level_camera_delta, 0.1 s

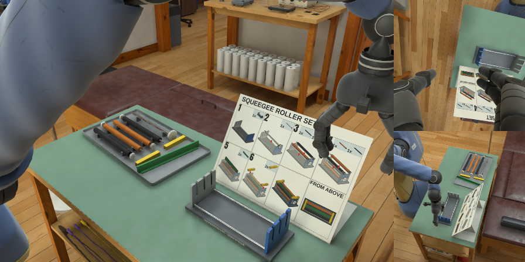R 309 405 582, 0 100 0, -82 0 57, 94, tips 0 -64 177, 15 52 178, -15 52 178. Base. Camera 1548, -1 51 86, 100 1 0

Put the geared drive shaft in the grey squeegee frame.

R499499500500500500481t500509500i500488500m500488500
